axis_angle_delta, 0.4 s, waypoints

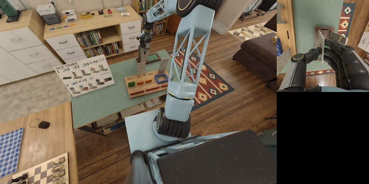R 824 -100 215, 13 1 -99, 98 13 14, 0, tips 0 -14 175, 30 9 177, 0 9 177, -30 9 177. Camera -4 187 844, 48 -12 -87, -25 -97 0

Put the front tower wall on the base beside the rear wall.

position: 0.0 0.0 -1.0; thumb: 0.0 2.7 -1.4; index: 0.0 -1.6 -0.8; middle: 0.0 -1.5 -0.7; ring: 0.0 -1.5 -0.7
